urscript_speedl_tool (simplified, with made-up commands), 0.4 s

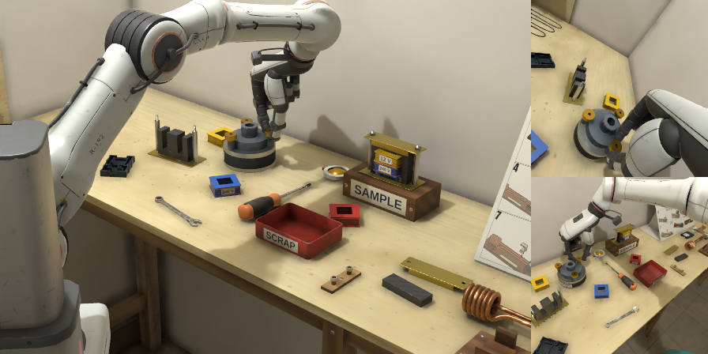R 15 712 1717, 0 100 1, -45 0 90, 8, tips 22 46 176, 22 87 178, 9 64 89, -15 61 79, -31 60 72. Base. Camera 799, 0 43 90, 100 -1 0

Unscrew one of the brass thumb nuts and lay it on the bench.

speedl(in_tool([-0.001, 0.000, 0.000, -0.01, 0.00, 1.12]), a=5)
rq_move(232)
set_thumb([0.001, -0.026, 0.005])
set_index([-0.003, 0.031, 0.007])
set_middle([0.000, 0.000, 0.000])
set_ring([0.000, 0.000, 0.000])
set_little([0.000, 0.000, 0.000])
set_base([0.000, 0.000, 0.000])
